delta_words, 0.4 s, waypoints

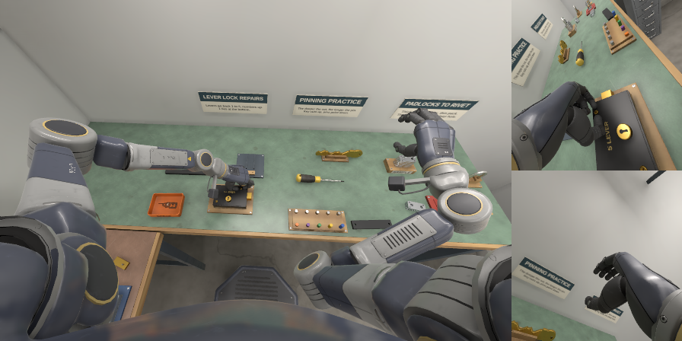R 382 384 356, 9 64 76, 7 -77 64, 50, tips 15 14 124, 21 79 126, 4 79 125, -12 80 122, -28 82 109. L -59 706 352, 0 100 0, -98 0 -19, 6, tips 17 -32 106, 18 -63 108, 7 -43 74, -10 -40 65, -21 -38 58. Base. Head 3 58. Camera 739, 0 85 53, 100 0 0

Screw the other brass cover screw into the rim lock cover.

R right 1 down 1 away 1 tipaway 0t500500500i500500500m500500500r500500500l500500499 L right 2 up 1 away 2 ccw 20 open 1t500501500i501501500m500500500r500500501l500499501 B500500500
